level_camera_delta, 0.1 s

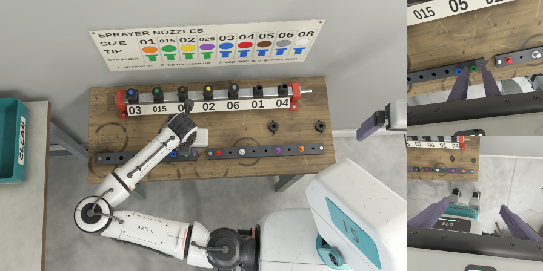R 394 905 230, 0 100 0, 100 0 -6, 128. L -63 1329 296, 0 100 0, 100 0 -1, 30. Base. Camera 1399, -1 97 25, 100 1 0

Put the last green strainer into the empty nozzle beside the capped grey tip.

R500500500500500500500 L495521495499493501500 B500500500
